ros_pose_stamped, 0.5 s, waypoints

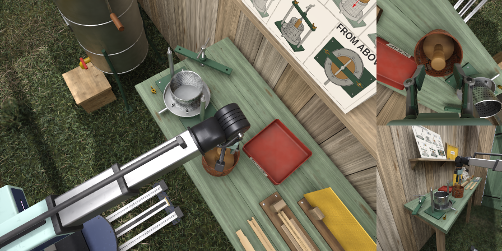R 825 -60 171, 0 0 -100, -72 70 0, 58. Base. Camera 617 -218 1003, 17 32 -93, 86 -52 -2
pose: {position: {x: 0.8253, y: -0.0603, z: 0.1708}, orientation: {x: 0.390, y: -0.921, z: 0.000, w: 0.001}}
gripper: {position: 0.0580}
base: {forward: 0.0000, left: 0.0000, turn_left: 0.000}

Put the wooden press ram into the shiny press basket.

pose: {position: {x: 0.8260, y: -0.0624, z: 0.1222}, orientation: {x: 0.389, y: -0.921, z: 0.001, w: 0.001}}
base: {forward: 0.0001, left: 0.0000, turn_left: 0.000}
